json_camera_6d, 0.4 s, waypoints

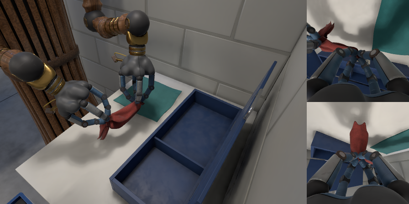R -180 57 696, 61 55 57, 51 -82 25, 10, tips 0 -11 178, 12 3 178, 0 18 176, -12 3 178. L -66 -14 773, -4 89 46, -23 -46 86, 4, tips 0 11 178, 15 0 177, 1 -13 178, -14 -3 177. Base. Camera 667, 1 -73 -68
{"right": {"position": [-0.180, 0.057, 0.696], "rotation": [-0.603, -0.139, 0.786, 0.512, -0.823, 0.247], "gripper": 0.010, "thumb": [0.000, -0.011, 0.178], "index": [0.012, 0.003, 0.178], "middle": [0.000, 0.018, 0.176], "ring": [-0.012, 0.003, 0.178]}, "left": {"position": [-0.066, -0.014, 0.773], "rotation": [-0.973, 0.067, -0.222, -0.228, -0.458, 0.859], "gripper": 0.004, "thumb": [0.000, 0.011, 0.178], "index": [0.015, 0.000, 0.177], "middle": [0.001, -0.013, 0.178], "ring": [-0.014, -0.003, 0.177]}, "base": [0.000, 0.000, 0.000]}

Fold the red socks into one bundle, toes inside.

{"right": {"position": [-0.146, 0.045, 0.687], "rotation": [-0.479, -0.053, 0.876, 0.386, -0.909, 0.156], "gripper": 0.000, "thumb": [0.000, 0.010, 0.164], "index": [-0.021, 0.000, 0.154], "middle": [0.000, -0.009, 0.157], "ring": [0.022, 0.000, 0.153]}, "left": {"position": [-0.031, -0.025, 0.765], "rotation": [-0.974, 0.078, -0.211, -0.224, -0.432, 0.874], "gripper": 0.000, "thumb": [0.000, -0.011, 0.163], "index": [-0.017, -0.001, 0.155], "middle": [0.000, 0.019, 0.154], "ring": [0.016, 0.000, 0.155]}, "base": [0.000, 0.000, 0.000]}
